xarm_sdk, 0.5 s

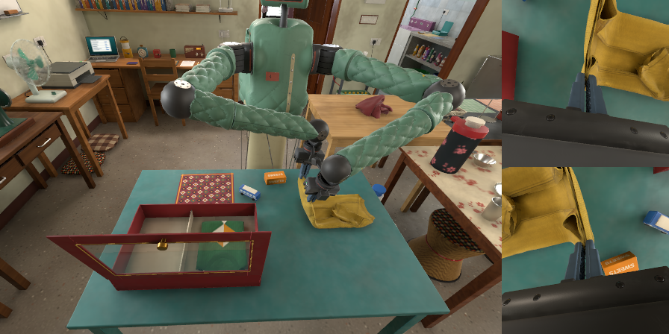R 581 60 157, 11 -11 -99, -1 -99 11, 4. L 714 62 157, -29 -11 -95, -1 99 -11, 5. Base. Camera 1324 -220 813, -77 6 -63, 5 100 3
right.set_servo_cartesian([581.4, 60.0, 157.4, 173.4, -6.4, 0.4])
right.set_gripper_position(32)
left.set_servo_cartesian([714.2, 62.2, 157.0, -173.2, -17.1, 178.5])
left.set_gripper_position(38)
base.move(0.0, 0.0, 0.0)

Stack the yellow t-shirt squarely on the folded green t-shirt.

right.set_servo_cartesian([582.5, 136.7, 179.6, 168.2, -6.7, 0.6])
right.set_gripper_position(51)
left.set_servo_cartesian([715.3, 137.9, 178.9, -167.1, -19.4, 177.2])
left.set_gripper_position(50)
